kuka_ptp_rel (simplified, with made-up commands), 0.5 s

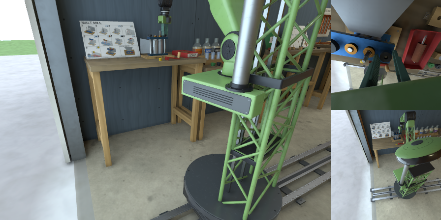R joints 17 37 92 0 51 -30, 863 -245 965, 0 0 -100, 23 -97 0, 32. Torso joints 560. Base. Camera -367 773 1018, 70 -59 -40, -64 -77 1

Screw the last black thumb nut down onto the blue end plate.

PTP_REL {A1 -0.01, A2 0.09, A3 0.01, A4 -0.04, A5 -0.03, A6 -24.47}
GRIP(32.1)
